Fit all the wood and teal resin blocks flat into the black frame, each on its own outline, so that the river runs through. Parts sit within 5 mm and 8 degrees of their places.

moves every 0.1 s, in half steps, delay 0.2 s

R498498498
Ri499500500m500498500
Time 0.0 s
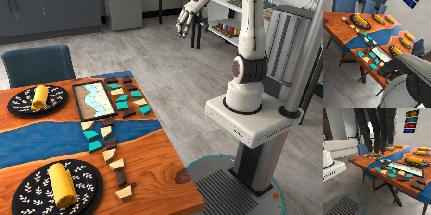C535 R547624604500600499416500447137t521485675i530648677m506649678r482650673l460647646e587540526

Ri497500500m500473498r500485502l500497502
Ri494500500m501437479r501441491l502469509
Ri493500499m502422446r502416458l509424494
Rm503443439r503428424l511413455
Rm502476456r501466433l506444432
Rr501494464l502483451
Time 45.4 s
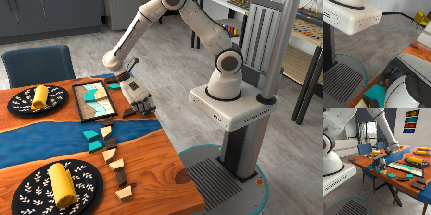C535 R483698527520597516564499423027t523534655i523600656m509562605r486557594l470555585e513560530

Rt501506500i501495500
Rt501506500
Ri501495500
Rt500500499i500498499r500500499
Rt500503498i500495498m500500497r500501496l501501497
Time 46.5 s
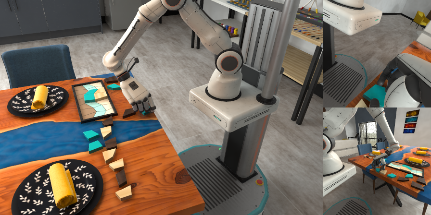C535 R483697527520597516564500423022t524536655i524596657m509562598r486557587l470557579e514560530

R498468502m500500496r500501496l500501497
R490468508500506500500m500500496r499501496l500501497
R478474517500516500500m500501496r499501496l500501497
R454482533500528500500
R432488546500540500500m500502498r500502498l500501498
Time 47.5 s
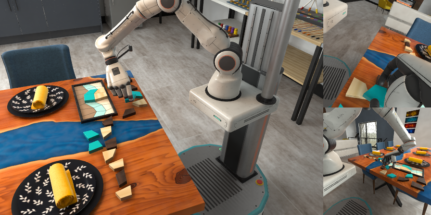C535 R456689543526596504516500401023t524536655i524596657m509564590r486560580l469560572e509569545

R401498568502560502500
R405500569502560502500
R405500569502558502500
R403500568501558504500
R403500566501556504500
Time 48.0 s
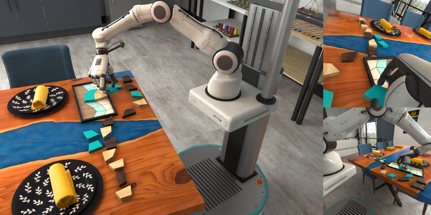C535 R428689561526596490461501408023t524536655i524596657m509564590r486560580l469560572e504584558

R411500560501550504500
R423502550501544506500
R445506535501532506500
R466508523501522504500
R485506511503510503500
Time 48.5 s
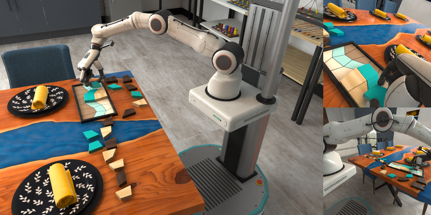C535 R405690576518596479425500434023t524536655i524596657m509564590r486560580l469560572e501599565

hold
hold
hold
hold
R501500496
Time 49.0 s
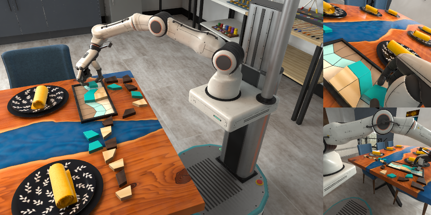C535 R404691577517597480423500436023t524536655i524596657m509564590r486560580l469560572e501600565

R501502496500502500500
R501506496
R502508498
R502510498
R502508498
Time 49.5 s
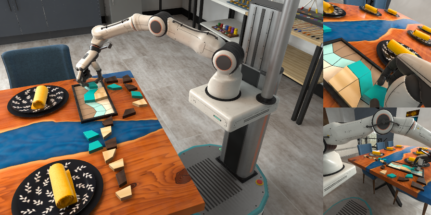C535 R404693576517597480423500436023t524536655i524596657m509564590r486560580l469560572e501600565

R503508497
R503508497
R502508498
R502506498
R502504498
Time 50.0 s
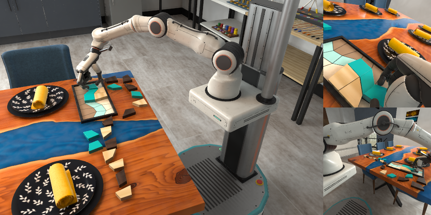C535 R404696576517597480423500436023t524536655i524596657m509564590r486560580l469560572e500601565

hold
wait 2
R502498500t500505498i501495498m500500499
Rt500501500i500499500m500500499
Rt500499500i500501500m500500501
Rt500498500i500502500m500500501
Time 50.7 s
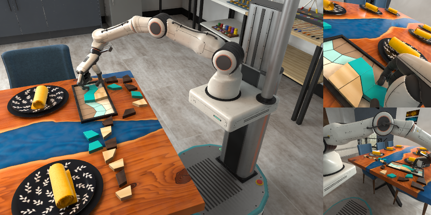C535 R404697576517597480423500436023t524536655i524596657m509564589r486560580l469560572e500602565

Rt500497500i500503500
Rm500499505r500500504l501497503
R502498498m500499508r500498505l500498504
Rm500500508r500496506l501497508
R502494498m500500508r500498508l500499505
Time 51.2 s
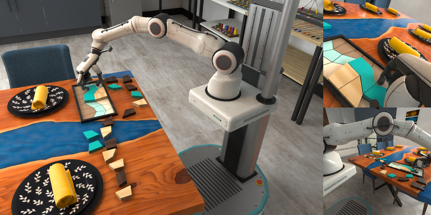C535 R404697576517597480423500436027t524534655i524599657m509563593r486560582l469558574e500602565

R502486498m500499507r500500506
R506478499m500499506r500501505l500500502
R514476501500498500500r500500503l501500502
R527478506500494500500r500500503l501500502
R549486511500488500500l501500502
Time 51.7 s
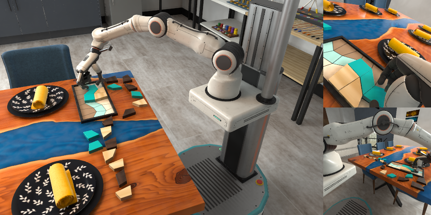C535 R404694576517597480423500436027t524533655i524599657m509562605r486558591l469556581e501599565

R569492513500484500500r500500501l500500502
R581496514500480500500
R588500518500478498500l500499502
R584506517500478498500
R569510513498482498500
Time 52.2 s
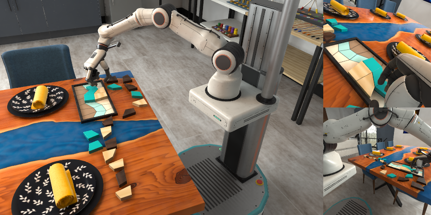C535 R423692580519597483434500425027t524533655i524599657m509562605r486557594l469556584e507587567

R547516509498486498500
R530516505500492498500
R514508501500496498500
R504502499
hold
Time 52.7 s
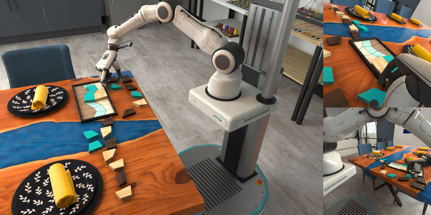C535 R434695583520597485442500418027t524533655i524599657m509562605r486557594l469555585e510585569

hold
hold
R502500498
R502504498
R502510498
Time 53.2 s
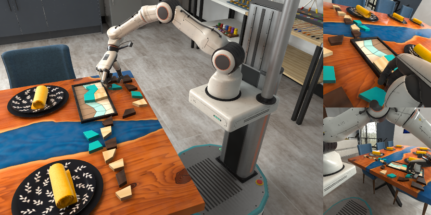C535 R434695583521597485442500418027t524533655i524599657m509562605r486557594l469555585e510586569

R502514498
hold
hold
hold
hold
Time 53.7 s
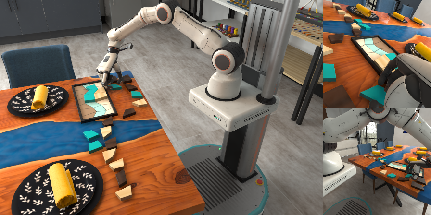C535 R434698583521597485442500418027t524533655i524599657m509562605r486557594l469555585e509587570

Rt500505500i500497500
Rt500507500i500495500
Ri500495500
Ri500495500
Rt500498499i500499499
Rt500501498i501496498m500500499r500500499l501500498
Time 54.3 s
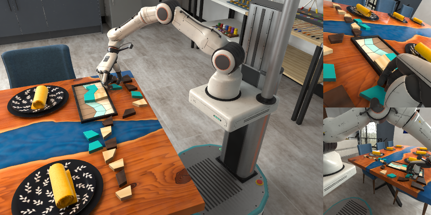C535 R434698583521597485442500418020t524537655i524595657m509562605r486557594l469555585e509587570

Rt500504498i501494497m500499495r500500496l501501496
Rt500507498i501493498
Rt501507498m500500495r500500496l501501496
R500494498t501508498i501492498m500500495r500500496l501501496
R500488498i501492497r499500496
R502476500m500500496r499501496l500501497
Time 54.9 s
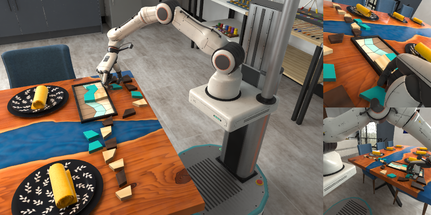C535 R434697583521597485442500418020t524537654i524594657m509562599r486557588l470557579e509587569

R502468498500502500500m500500496r500501496l500501497
R501468496500510500500
R498472491500520500500m500500496r500501496l500501497
R493480484500538502500
R489486475497558503500m500501497r499501497l500501498
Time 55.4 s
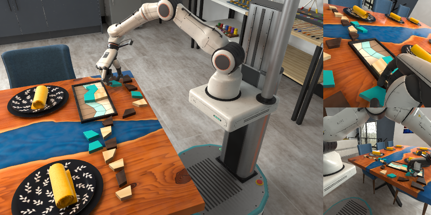C535 R434691582520597484436500423020t524537655i524594657m509561593r486558583l470558575e512581568

R487490468498574502500
R485494466500584502500m500502498r499502498l500501499
R486496462500588500500
R488496460500590498500
R486496460501586496500
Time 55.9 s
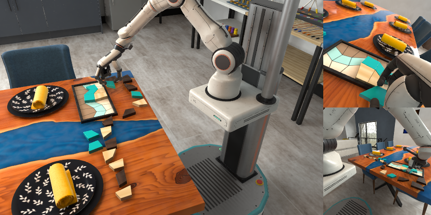C535 R428689573504596473402500482021t524537655i524594657m509564589r485560580l469560572e523561558

R486496460501584494500
R485496460503578495500
R483496455505572495500
R484498453507566497500
R482498453508564500500
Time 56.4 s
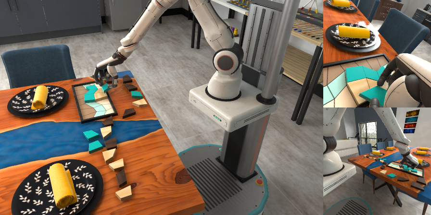C535 R423689563489596476417504555021t524537655i524594657m509564589r485560579l469560572e527551540

R482498453508570502500
R482500453505578503500
R482502453503582503500
R480502452502584502500
R480504452500586502500
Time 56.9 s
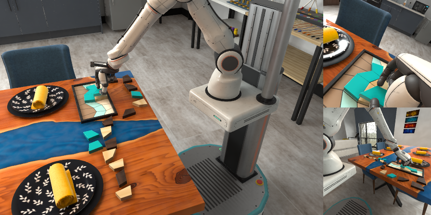C535 R417688551475597495479500598021t524537655i524594657m509564589r485560579l469560572e520554524

R480504452500586502500
R481506455500578500500
R482506461498568500500
R486510472496550499500
R492512482496530499500
